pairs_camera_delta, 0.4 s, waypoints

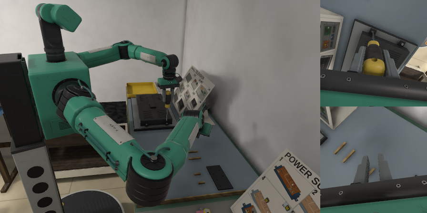R 196 122 988, 34 36 87, 86 25 -44, 18. L 43 -42 1165, -3 90 44, -93 14 -34, 32. Base. Camera 684, 3 -89 -45

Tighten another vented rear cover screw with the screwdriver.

R: position x=+0 y=+0 z=+0 | L: position x=+2 y=-1 z=+1 rotation rx=+1.4 ry=-50.7 rz=-25.4 grip=-32 | base forward=+0 left=+0 turn_left=+0.0
